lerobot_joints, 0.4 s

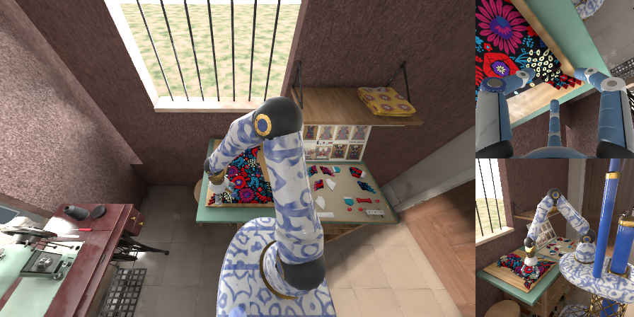R joints -14 36 29 123 -43 31 -34, 367 230 105, 5 -4 -100, -34 94 -5, 71, tips 0 -44 147, 38 22 146, -37 21 147. Torso joints 591. Base. Head 0 52. Camera 15 151 829, 62 0 -78, 0 -100 0
{"j1.pos": -13.9, "j2.pos": 36.3, "j3.pos": 29.4, "j4.pos": 122.8, "j5.pos": -42.6, "j6.pos": 30.7, "j7.pos": -33.8, "grip.pos": 50, "thumb_x.pos": 0.0, "thumb_y.pos": -44.0, "thumb_z.pos": 146.7, "index_x.pos": 37.6, "index_y.pos": 21.7, "index_z.pos": 146.4, "middle_x.pos": -37.3, "middle_y.pos": 21.2, "middle_z.pos": 146.6, "t1.pos": 590.8, "forward.pos": 0.0, "left.pos": 0.0, "turn_left.pos": 0.0, "pan.pos": 0.1, "tilt.pos": 51.6}

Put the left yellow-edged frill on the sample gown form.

{"j1.pos": -5.0, "j2.pos": 30.4, "j3.pos": 24.3, "j4.pos": 130.9, "j5.pos": -50.6, "j6.pos": 30.6, "j7.pos": -38.8, "grip.pos": 50, "thumb_x.pos": 0.0, "thumb_y.pos": -44.0, "thumb_z.pos": 146.6, "index_x.pos": 37.1, "index_y.pos": 21.9, "index_z.pos": 146.5, "middle_x.pos": -37.6, "middle_y.pos": 21.3, "middle_z.pos": 146.7, "t1.pos": 590.7, "forward.pos": 0.0, "left.pos": 0.1, "turn_left.pos": 0.0, "pan.pos": 0.2, "tilt.pos": 51.6}
